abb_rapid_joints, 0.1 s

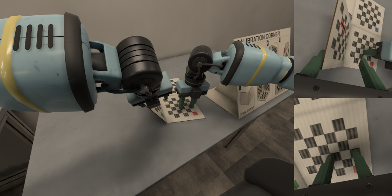R joints 132 62 -95 108 -87 90 -121, 506 -335 15, 1 0 -100, -24 -97 0, 40. L joints 145 -1 -96 94 -100 63 -87, 497 -170 114, 42 -37 -83, -23 -93 30, 70. Torso joints 268. Base. Camera 231 -32 377, 70 -30 -65, -39 -92 0
T_ROB_R: MoveAbsJ [131.7,62.1,-94.5,107.5,-87.3,89.9,-121.1], vmax, fine, tool0;
T_ROB_R: g_MoveTo 39.6;
T_ROB_L: MoveAbsJ [145.5,-1.5,-95.7,94.0,-99.7,63.3,-87.1], vmax, fine, tool0;
T_ROB_L: g_MoveTo 70.2;
Set_torso [267.7];
Set_base [0.0,0.0,0.0];

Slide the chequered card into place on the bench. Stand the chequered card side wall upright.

T_ROB_R: MoveAbsJ [131.1,61.9,-94.9,107.6,-87.5,89.3,-120.8], vmax, fine, tool0;
T_ROB_R: g_MoveTo 40.4;
T_ROB_L: MoveAbsJ [144.8,-4.0,-95.9,91.0,-100.7,62.6,-86.9], vmax, fine, tool0;
T_ROB_L: g_MoveTo 70.0;
Set_base [0.1,-0.1,0.0];
